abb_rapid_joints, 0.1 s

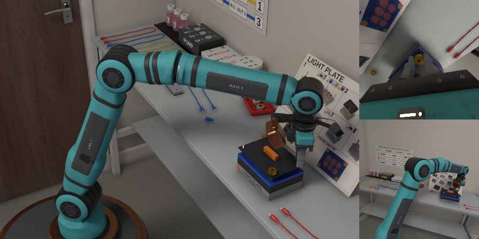R joints 37 16 80 0 84 169, 665 -460 109, 0 0 -100, -45 -89 0, 24. Base. Camera -117 -1504 1110, 30 77 -56, 93 -37 -2
MoveAbsJ [37.3,15.8,80.2,0.0,83.8,169.5], vmax, fine, tool0;
g_MoveTo 23.8;
Set_base [0.0,0.0,0.0];

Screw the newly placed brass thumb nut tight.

MoveAbsJ [37.3,15.9,80.1,0.0,83.9,169.9], vmax, fine, tool0;
g_MoveTo 35.8;
Set_base [0.0,0.1,0.0];
